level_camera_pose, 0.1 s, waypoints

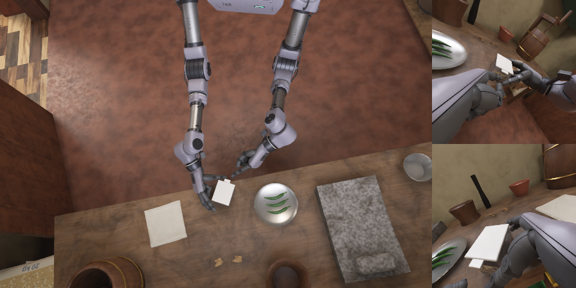R -133 1213 227, 78 56 -28, -33 0 -94, 96, tips 14 -18 121, 28 121 117, 5 119 123, -11 40 67, -27 37 60. L -66 1187 364, -89 39 22, 13 -24 96, 0, tips 26 -79 96, 28 -124 115, 5 -35 73, -11 -33 67, -26 -31 62. Camera 1966, -11 94 33, 99 12 0
R467803307578556472467500406096t500500500i500500500m500500500r500500500l500500500 L483797341411539522513476596000t500500500i500500500m500500500r500500500l500500500

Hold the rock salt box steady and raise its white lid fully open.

Rt501511503i498480508m500482502 L482797340411539523514476596000t500501500i500498498m500500499
